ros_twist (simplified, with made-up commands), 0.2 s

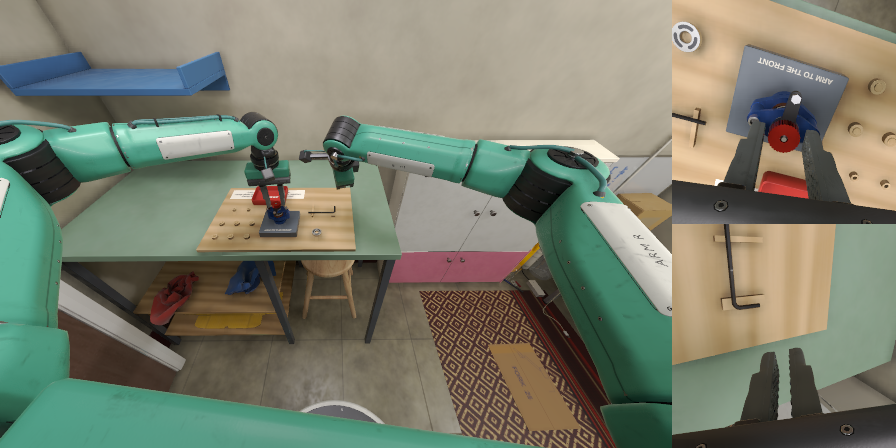R 719 61 148, 50 6 -87, 82 28 49, 10. L 643 249 117, 0 0 -100, -24 97 0, 32. Camera 138 11 536, 71 8 -70, 11 -99 0

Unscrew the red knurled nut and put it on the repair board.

right_twist: {linear: {x: 0.000, y: 0.000, z: 0.000}, angular: {x: 0.00, y: 0.00, z: 0.00}}
right_gripper: {position: 0.010}
left_twist: {linear: {x: 0.000, y: 0.000, z: 0.000}, angular: {x: 0.00, y: -0.03, z: -2.05}}
left_gripper: {position: 0.032}
